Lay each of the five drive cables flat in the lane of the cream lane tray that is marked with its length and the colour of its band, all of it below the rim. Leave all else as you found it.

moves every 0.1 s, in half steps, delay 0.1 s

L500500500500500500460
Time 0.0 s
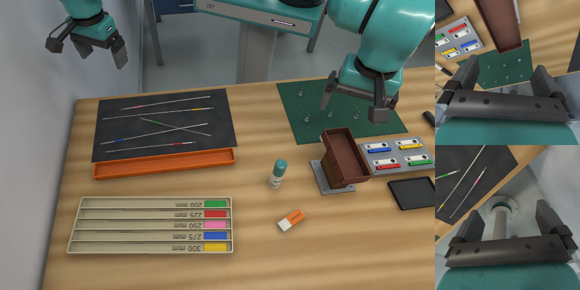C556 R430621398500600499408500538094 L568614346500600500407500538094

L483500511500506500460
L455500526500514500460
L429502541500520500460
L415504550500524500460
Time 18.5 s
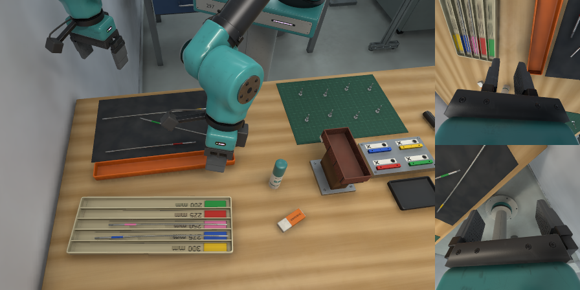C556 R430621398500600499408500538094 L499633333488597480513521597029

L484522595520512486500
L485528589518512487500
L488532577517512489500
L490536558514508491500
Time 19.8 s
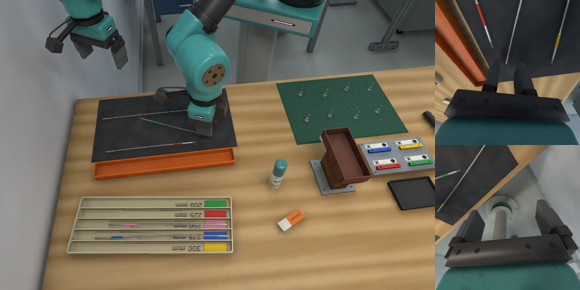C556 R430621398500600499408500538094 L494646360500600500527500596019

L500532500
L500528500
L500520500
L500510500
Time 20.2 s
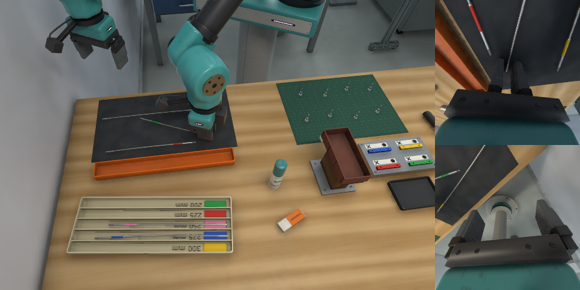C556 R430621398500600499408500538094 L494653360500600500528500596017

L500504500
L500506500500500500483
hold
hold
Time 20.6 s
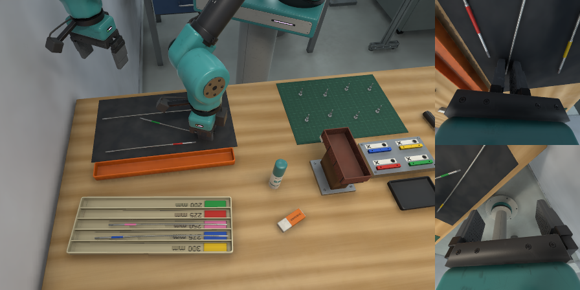C556 R430621398500600499408500538094 L494653360500600500528500596003

hold
hold
hold
L500484500
L499460498
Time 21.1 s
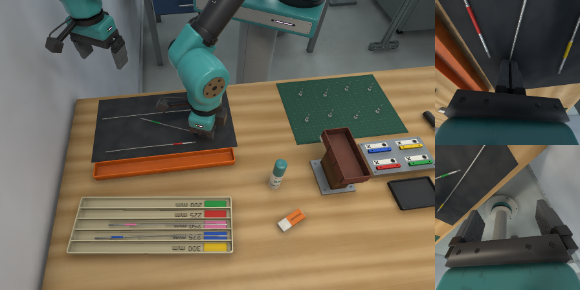C556 R430621398500600499408500538094 L494653360500600500528500596002

L501438497
L502432490499498498500
L501442457491492500500
L500458422483486502500
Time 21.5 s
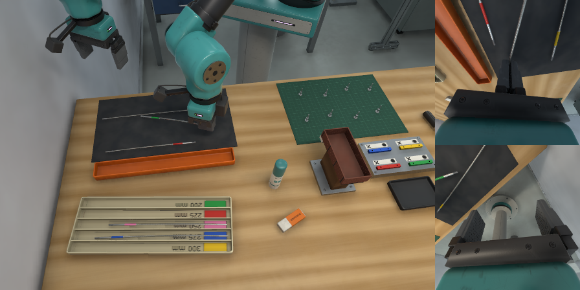C556 R430621398500600499408500538094 L494640358500600498527502596002

L503474401479482502500
L501486393474480501500
L502496390475480503500
L502504390473482504500
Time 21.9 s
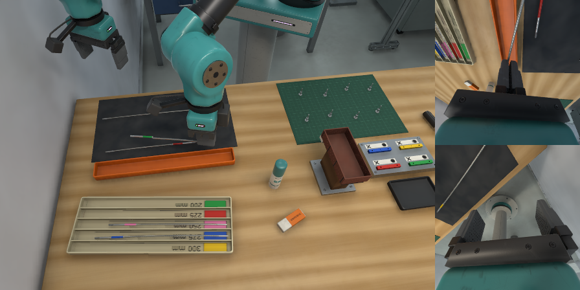C556 R430621398500600499408500538094 L495635336501598482513518598002

L503510401476484505500
L501516415480486505500
L500522440484490503500
L500524462490494503500
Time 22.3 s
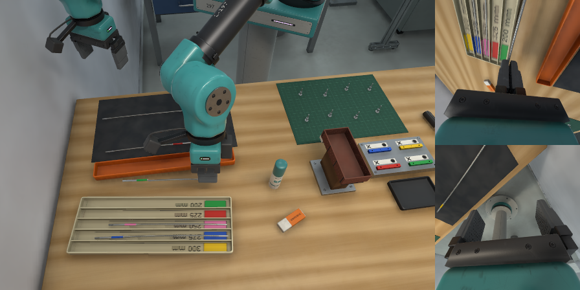C556 R430621398500600499408500538094 L495637316500595467501533595002

L500514482
L500506496498498501500
hold
hold
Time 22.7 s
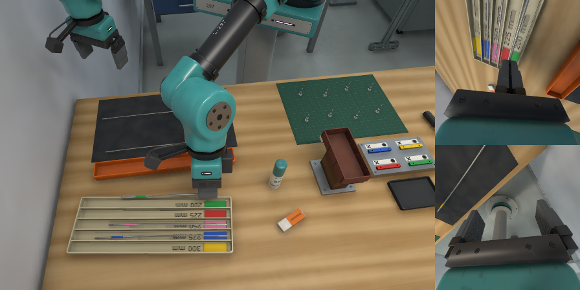C556 R430621398500600499408500538094 L496640313500593464498536593002

hold
L500512500
L500524500
L500530500
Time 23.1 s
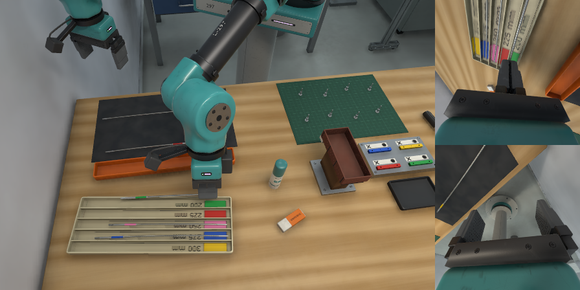C556 R430621398500600499408500538094 L496642313501593464498536593002

L500528500
L500526500
L500520500
hold
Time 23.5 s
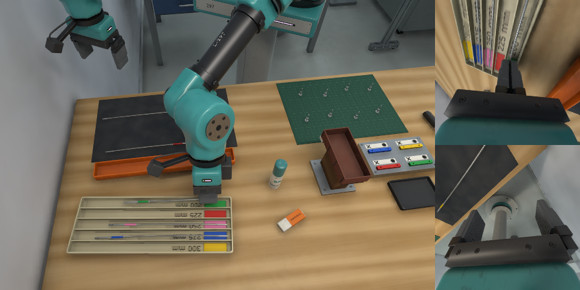C556 R430621398500600499408500538094 L496648313501593464498536593002

hold
hold
L500500500500500500510
L500500500500500500507
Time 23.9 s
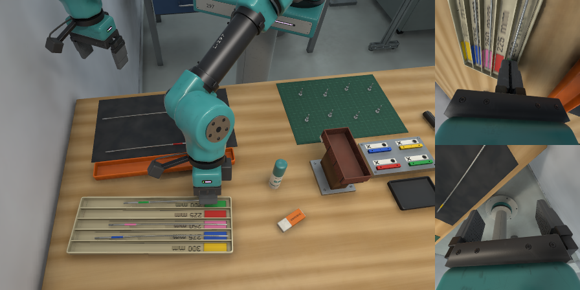C556 R430621398500600499408500538094 L496648313500593464498536593007

hold
hold
hold
hold
L497482508502500499500
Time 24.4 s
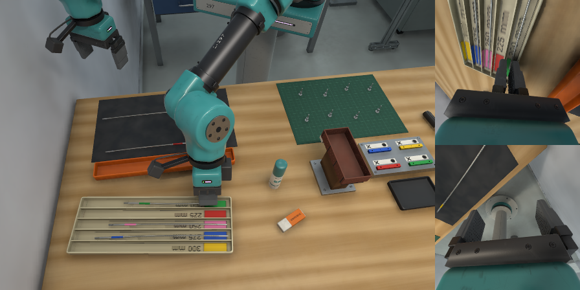C556 R430621398500600499408500538094 L496648313500593464498536593008

L494466519504500500500
L489464545512498501500
L481472571519496502521
L477480586522496500500
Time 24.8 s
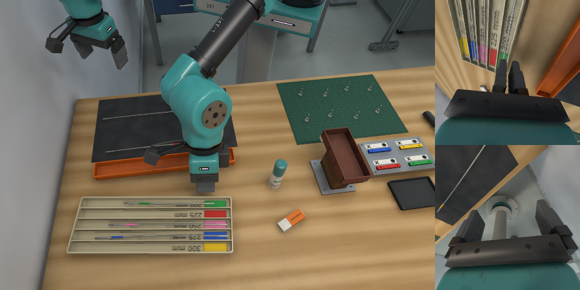C556 R430621398500600499408500538094 L493641322500596472497528596012

L475490594525496501500
L475500594525494501500
L475506594525494501500
L478514584522496500500
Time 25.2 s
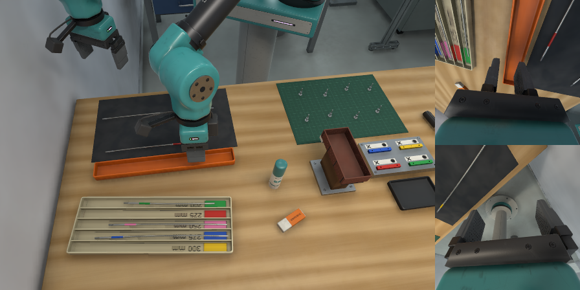C556 R430621398500600499408500538094 L487640342500599489493511599029

L481518571520498499500
L489524550513498500500
L493524528509498500500
L496516511
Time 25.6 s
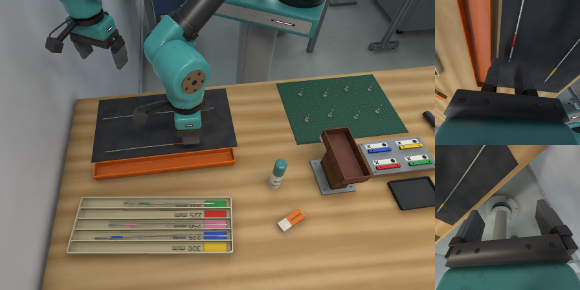C556 R430621398500600499408500538094 L485645354500600499491501600029

hold
hold
hold
L500516500500500500488
L499532498
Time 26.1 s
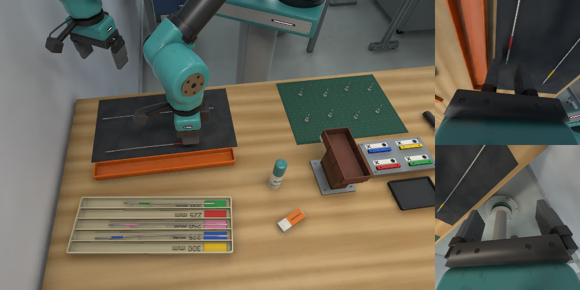C556 R430621398500600499408500538094 L484646354500600500491500600029

L501536497500502500500
L502528499
L500518500
L500510500
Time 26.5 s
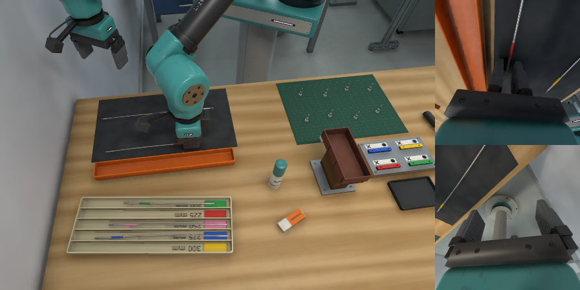C556 R430621398500600499408500538094 L484653354500600500492500600017

hold
hold
L500506500500500500483
hold
hold
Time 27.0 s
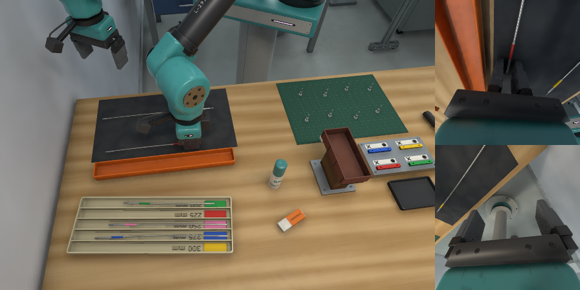C556 R430621398500600499408500538094 L484653354500600500492500600010

hold
hold
hold
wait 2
L502484499
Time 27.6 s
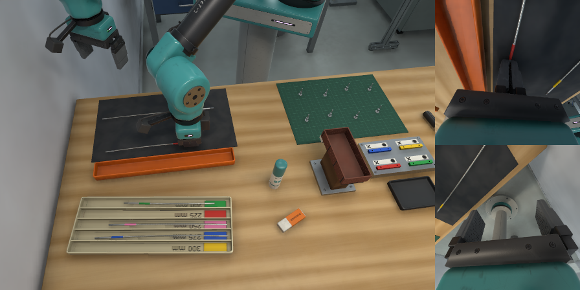C556 R430621398500600499408500538094 L484653354500600500492500600003

L501462497
L503444488497500499500
L507442474493502499500
L514452447485504501500
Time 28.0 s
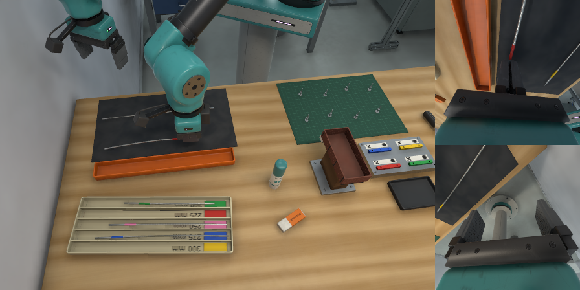C556 R430621398500600499408500538094 L485643351500600498492502600003

L520466417479506502500
L525482401476506501500
L527490400473506500500
L527498396473506500500
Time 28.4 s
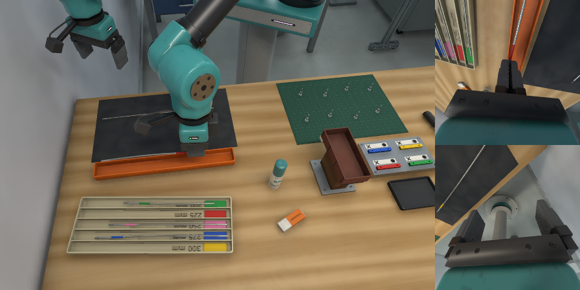C556 R430621398500600499408500538094 L491637331500598480497520598003

L526506398473506500500
L524512406475506499500
L520516422478506500500
L513522445484504499500
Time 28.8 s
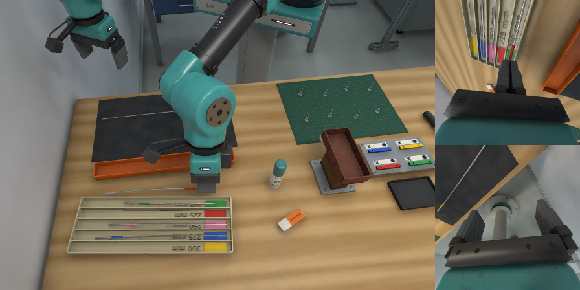C556 R430621398500600499408500538094 L496640311499593464501536593003

L507522468490502498500
L501514484
L502504495498500501500
hold
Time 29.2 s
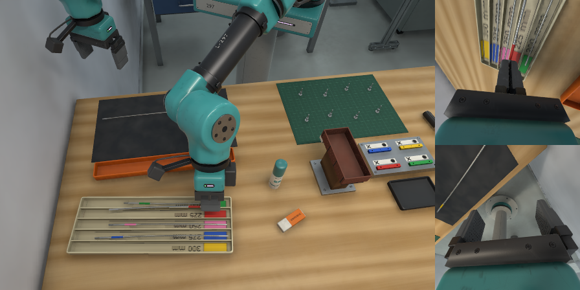C556 R430621398500600499408500538094 L497642307499591459503541591003

hold
hold
L500514500
L500526500
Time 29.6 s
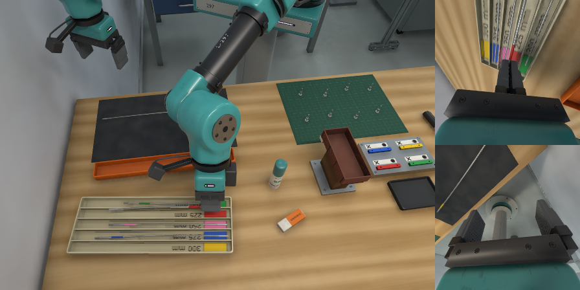C556 R430621398500600499408500538094 L497644307499591459503541591003

L500528500
L498520501
L498510501
L500502500
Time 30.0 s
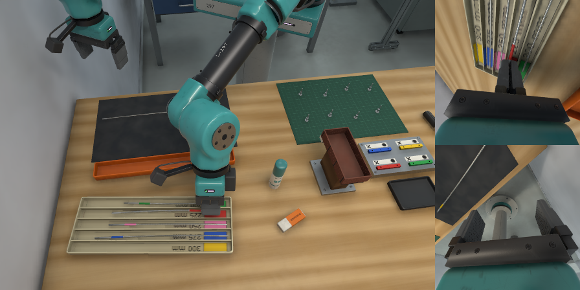C556 R430621398500600499408500538094 L497648307499591459503541591003

hold
hold
L500500500500500500510
L500500500500500500507
hold
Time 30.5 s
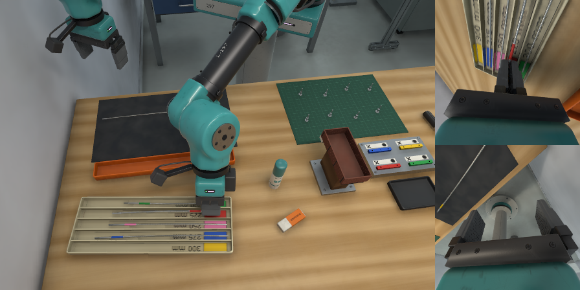C556 R430621398500600499408500538094 L497648307499591459503541591009

hold
hold
hold
L500482513501500502500
L497464530504500505500
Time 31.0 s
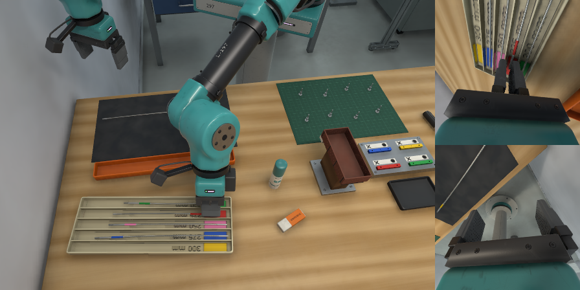C556 R430622398500600499408500538094 L497647308499592460502540592009

L494462561510500511500
L493478590513498514520
L494482603515498517500
L492488608518500518500
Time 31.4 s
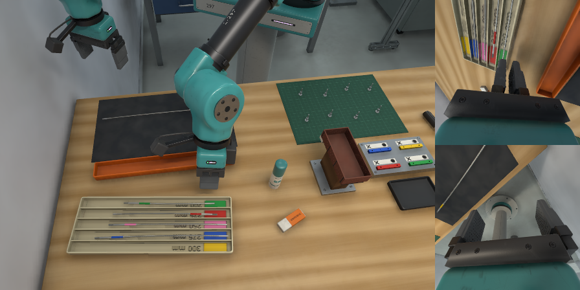C556 R430621398500600499408500538094 L495641325490594467498533595019

L494492607517498516500
L492498608517498516500
L491500611519500515500
L491502611519500515500
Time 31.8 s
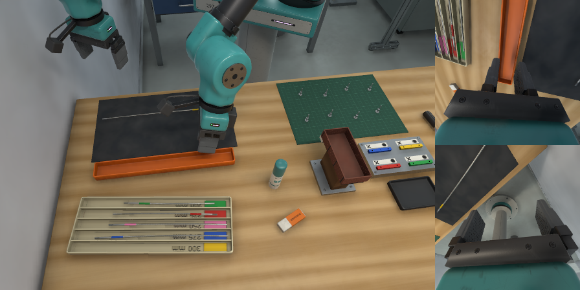C556 R430621398500600499408500538094 L494639349478595479494520598029

L491504609519498515500
L491506609519498515500
L492510599519498515500
L494514588515500513500
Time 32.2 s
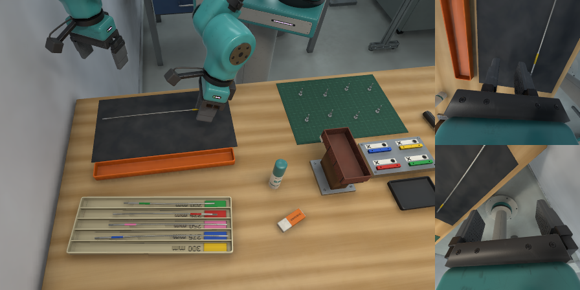C556 R430621398500600499408500538094 L492640372467594490491507599029

L494518565513500509500
L497518544510500506500
L498512523
L499504507
